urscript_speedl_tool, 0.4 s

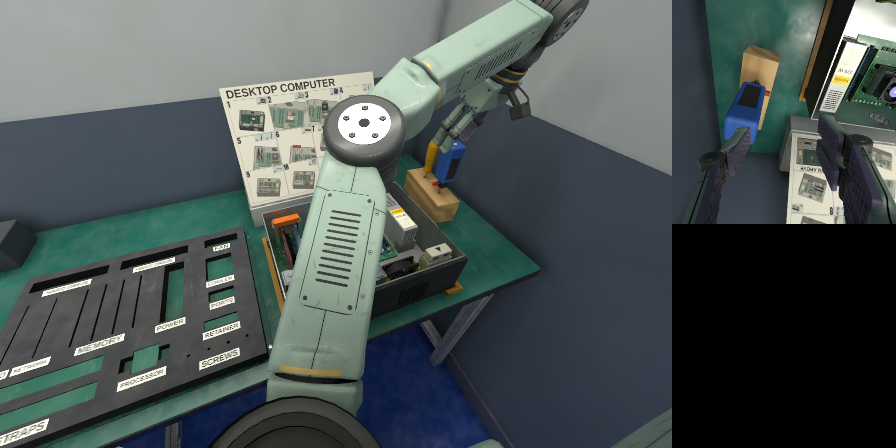R 271 278 572, -18 94 28, -85 -1 -52, 66. Base. Camera 513, 0 69 72, 100 0 0

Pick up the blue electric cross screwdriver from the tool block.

speedl(in_tool([-0.011, -0.091, 0.024, 0.23, -0.08, 0.62]), a=5)
rq_move(115)
set_base([0.000, 0.000, 0.000])
